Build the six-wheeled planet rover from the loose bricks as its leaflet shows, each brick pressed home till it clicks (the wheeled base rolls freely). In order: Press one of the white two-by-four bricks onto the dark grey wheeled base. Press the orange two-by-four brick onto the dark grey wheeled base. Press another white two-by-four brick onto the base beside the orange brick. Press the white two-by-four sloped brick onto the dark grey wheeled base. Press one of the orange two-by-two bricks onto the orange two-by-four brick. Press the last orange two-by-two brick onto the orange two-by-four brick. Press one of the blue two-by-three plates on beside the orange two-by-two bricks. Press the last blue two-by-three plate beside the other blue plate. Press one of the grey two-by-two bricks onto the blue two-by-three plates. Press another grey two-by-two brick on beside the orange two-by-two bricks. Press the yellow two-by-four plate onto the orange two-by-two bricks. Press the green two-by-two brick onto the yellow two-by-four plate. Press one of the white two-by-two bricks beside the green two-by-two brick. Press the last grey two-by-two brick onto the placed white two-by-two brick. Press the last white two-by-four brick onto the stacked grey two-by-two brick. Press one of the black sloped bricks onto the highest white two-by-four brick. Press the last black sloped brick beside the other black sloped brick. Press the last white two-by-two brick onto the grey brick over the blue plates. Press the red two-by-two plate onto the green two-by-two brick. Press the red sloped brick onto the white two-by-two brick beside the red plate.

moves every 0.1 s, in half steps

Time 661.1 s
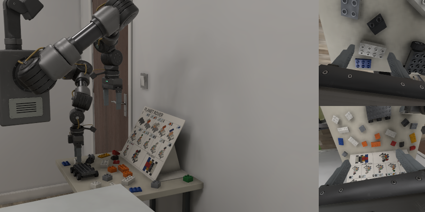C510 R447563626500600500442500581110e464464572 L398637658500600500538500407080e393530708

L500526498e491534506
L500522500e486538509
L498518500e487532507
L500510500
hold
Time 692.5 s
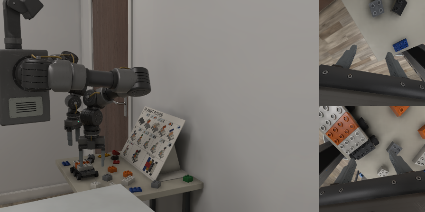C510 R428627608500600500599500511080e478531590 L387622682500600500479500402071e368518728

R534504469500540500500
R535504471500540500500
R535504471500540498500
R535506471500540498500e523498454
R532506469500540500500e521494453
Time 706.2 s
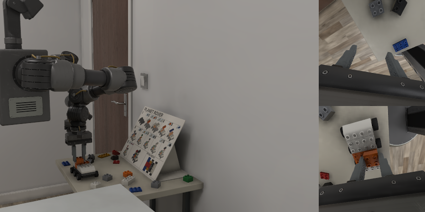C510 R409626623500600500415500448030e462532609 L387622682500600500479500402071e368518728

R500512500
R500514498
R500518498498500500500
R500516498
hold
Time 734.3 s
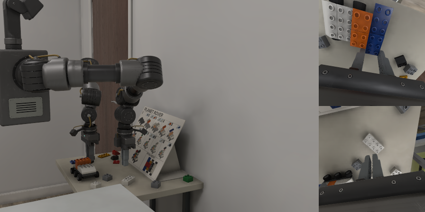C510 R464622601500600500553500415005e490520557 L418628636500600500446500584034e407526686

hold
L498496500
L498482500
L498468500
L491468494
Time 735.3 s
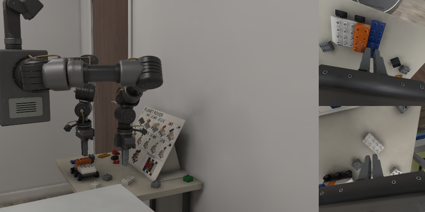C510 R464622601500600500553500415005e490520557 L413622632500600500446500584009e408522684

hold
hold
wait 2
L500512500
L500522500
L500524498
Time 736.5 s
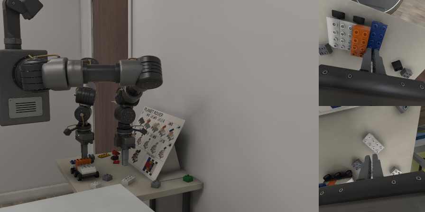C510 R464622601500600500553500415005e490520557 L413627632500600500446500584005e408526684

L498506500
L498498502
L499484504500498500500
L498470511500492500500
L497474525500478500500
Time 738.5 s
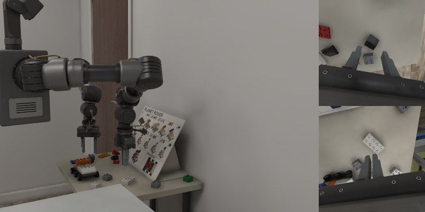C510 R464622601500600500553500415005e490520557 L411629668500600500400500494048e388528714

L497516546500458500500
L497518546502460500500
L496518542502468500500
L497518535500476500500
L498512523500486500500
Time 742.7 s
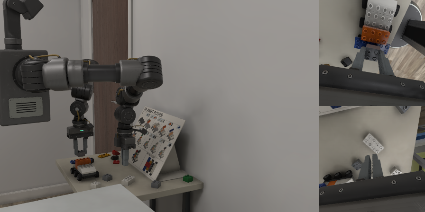C510 R464622601500600500553500415005e490520557 L409620630500600500415500447030e407527686

L500508498
L500514500
L502516500
L502516498
L502514498
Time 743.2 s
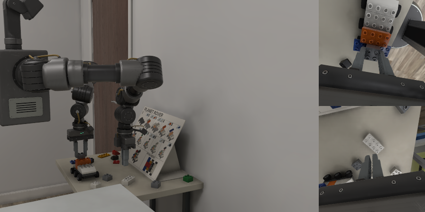C510 R464622601500600500553500415005e490520557 L409623630500600500415500447030e407530685

L500512500
L498512500
L498512500
L498516500
L498520500500500502500
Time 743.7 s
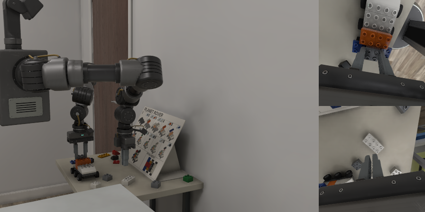C510 R464622601500600500553500415005e490520557 L409626630501600500415501447030e407532685

hold
hold
hold
L496508503
R504500501500498500540 L498502502500500500510
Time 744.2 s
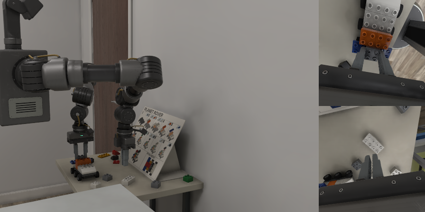C510 R464622601500600500553500415005e490520557 L409626630501600500415500447030e407532685

R524504495503488495540 L498500500500500500508
R545508489507478493540 L498498500
R560512484508470490537 L498480502
R562514483508466490500 L502462512
R562518483510466490500 L511462545
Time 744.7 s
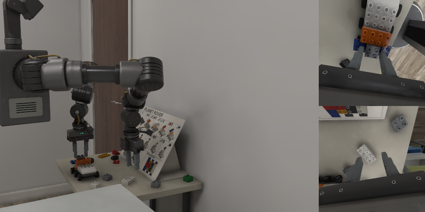C510 R475624598506600505568500426048e492521549 L409622631501600500415501447038e407529686

R560518486511466492500 L519474582
R560520486511468492500 L522488608
R559520488513468491500 L523496612e445478582
R558522486513468491500e496530431 L522504608
R558522484513468491500 L519508596
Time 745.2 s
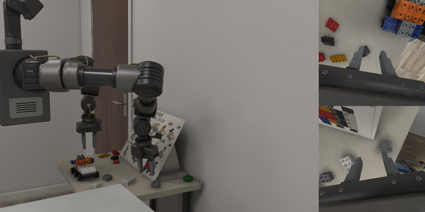C510 R488629595510598515584500446048e492525534 L414619652501600500415500447038e395523705

R550524484511472494500 L515514574
R541522490509478496500 L510516551
R524514495 L506512527
R510506498502494500500
hold
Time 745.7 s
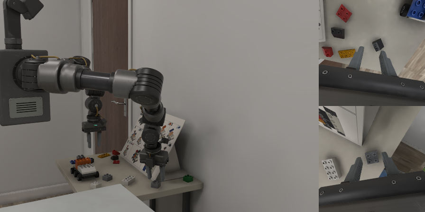C510 R498634592509597524593500463048e491529526 L417622666500600500415500447038e389524712

hold
hold
R498500500
hold
R496500501
hold
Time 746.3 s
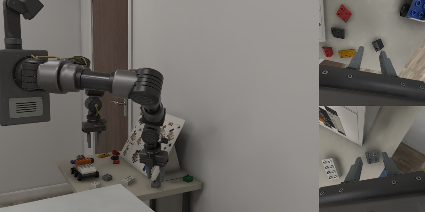C510 R498634592509597524593500463048e491529526 L417622666501600500415500447038e390524712

hold
hold
R500514500500502500500
R500528500
R500532498500502500500
R500524500
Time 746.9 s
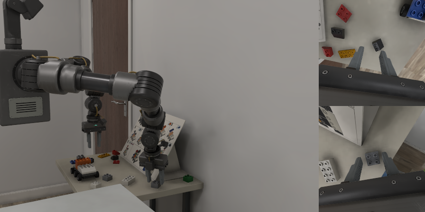C510 R498637592509597524593500462048e490532527 L417622666501600500415500447038e390524712

R500512500
hold
hold
R500500500500500500472
hold
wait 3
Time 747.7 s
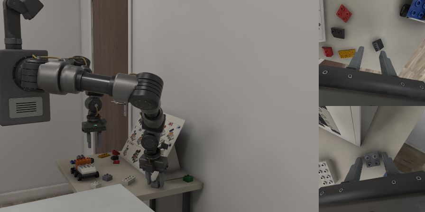C510 R498640592510597524592500462048e490533527 L417622666501600500415500447038e390524712

hold
hold
hold
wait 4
R502500498
hold
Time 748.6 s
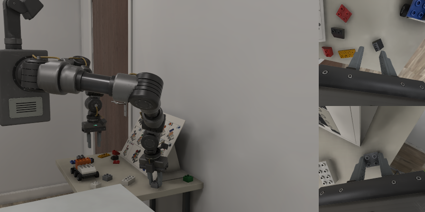C510 R498640592510597524592500462030e490533527 L417622666501600500415500447038e390524712

hold
hold
R483484506500494500500
R464468511500486500500
R435458519500476500500
R413460526500468500500e504474522
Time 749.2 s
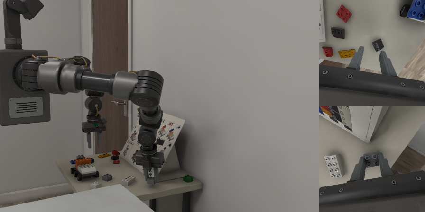C510 R491635594508597525595500470030e491530527 L417622666501600500415500447038e390524712

R398464531500464500500
R394468532500462500500
R392472532500464500500
R394472532500464500500
R396474529498464502500
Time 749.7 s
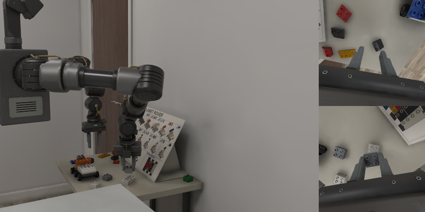C510 R466627602501597526600499501030e492527538 L417622666501600500415500447038e390524712

R394474530498462502500e498486582
R392476532500462500500e495486595
R392478532500462500500
R392480530500464500500
R394482530498464500500
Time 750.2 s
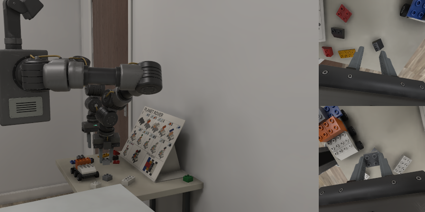C510 R439621610492597524595499533030e490525562 L417622666501600500415500447038e390524712

R398488529500466502500
R407492525500468500500
R424498519500478500500
R450502514500488500500
R473504508e484500532
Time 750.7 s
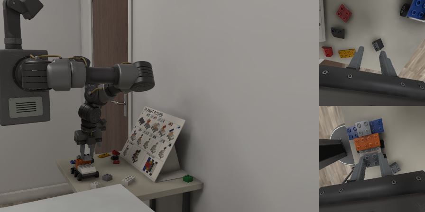C510 R419619616487597522585500553030e481526584 L417622666501600500415500447038e390524712

Re492496512
hold
R500500500
hold
R500506500
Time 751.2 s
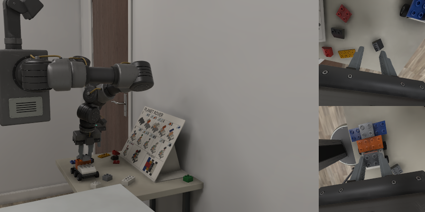C510 R418620617487597522585500553030e480525586 L417622666501600500415500447038e390524712

R500516500
R500524502
R500524502
R500518502
R498514500
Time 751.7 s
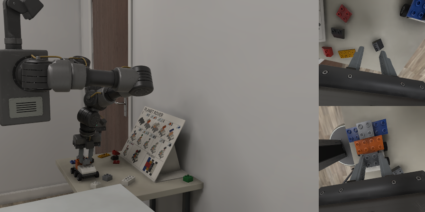C510 R418624617487597522585500553030e480530585 L417622666501600500415500447038e390524712

R500512500
R500512500
R500512500
R500516498498500500500
R500518498496500501500
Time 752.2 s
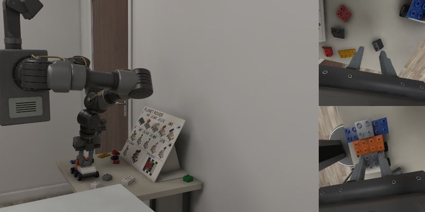C510 R417627617487597522585500553030e480533585 L417622666501600500415501447038e390524712

hold
hold
hold
hold
hold
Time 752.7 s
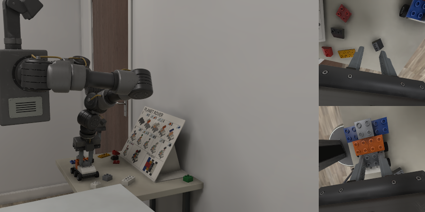C510 R417627617486597522585500553030e480533585 L417622666501600500415501447038e390524712

R502506498498500500500
R502502498500500500510 L503502504500498502536
R500500500500500500508 L507508523500490502500
R500496500 L513516546500482500500
R502480502 L518526570500472500500
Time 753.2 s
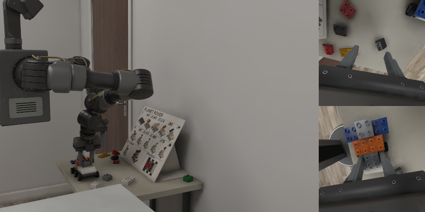C510 R418627617486597522585500553038e481533585 L419623670500600500418500442069e388525713

R511462502498500498500 L521534584500468500500
R546460507493500495500 L521538585500466500500
R586472511488500492500 L521538575500468498500
R611486514486500491500e520448459 L517534556500476500500
R617494511486500491500e516456466 L512528538502484500500
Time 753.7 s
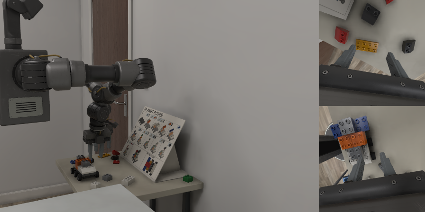C510 R432620619491598515585500553038e484521580 L424632689500600500436499423074e382531719

R619498513486500491500 L506516519
R615498513486500491500
R610506510486500491500
R602506512486500491500
R582512510490500492500
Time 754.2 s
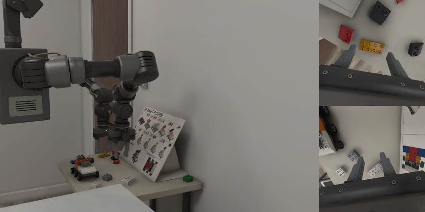C510 R460620621498600503585500553038e485516575 L425634691500600500439500421074e382532718

R555514507493500495500
R527510503
hold
R500500500
hold
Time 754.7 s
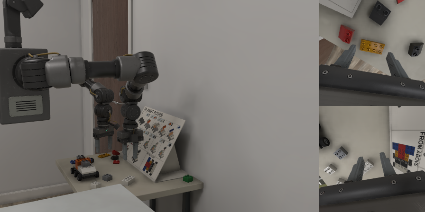C510 R467622622500600500585500553038e485516576 L425634691500600500439500421074e382532718

hold
L500520500
L500536500
L498542498
L500530500
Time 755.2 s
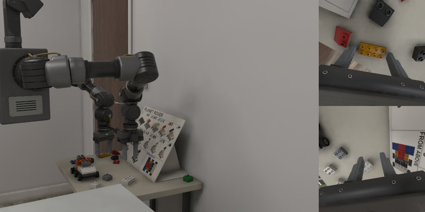C510 R467622622500600500585500553038e485516576 L425640691500600500439500421074e382536717

L500516500
hold
L500500500
L500500500500500500477
hold
hold
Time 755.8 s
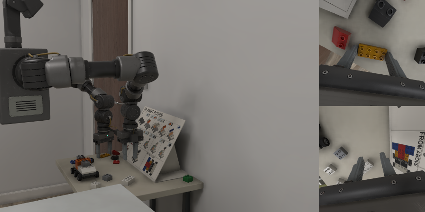C510 R467622622500600500585500553038e485516576 L425642691500600500439500421063e382537717

hold
hold
hold
L497482484500502500500
L495462464500506500500
L491446436500510500500
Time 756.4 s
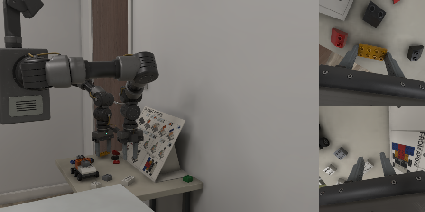C510 R467622622500600500585500553038e485516576 L424637687500600500437500422063e383535717

L486444413500514500500
L486444399500516500500
L485448397500516502500
L485452395498516502500
L484456393498518502500
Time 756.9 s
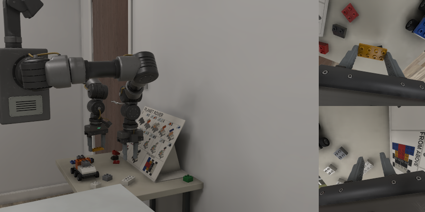C510 R467622622500600500585500553038e485516576 L420624662500600500427500432063e391528710

L484460393500516500500
Re500502500 L484462391500516500500e560462425
L483470387500516500500e564456412
L484478389500516502500e559466407
L485492395500516502500
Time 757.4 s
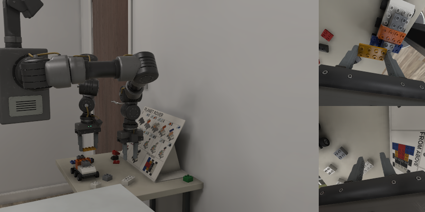C510 R467622622500600500585500553038e485517576 L416617638500600501419501441063e405520690

L486506409498514500500
L489518437498508500500
L494524460498504500500
L497518484500502500500
hold
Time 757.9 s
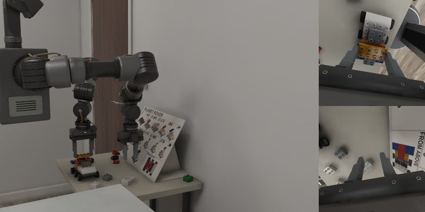C510 R467622622500600500585500553038e485517576 L414620623500600500415500447063e411525677

L500500500
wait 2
L498508500
L498514500
L496514501500498500500
L498510502
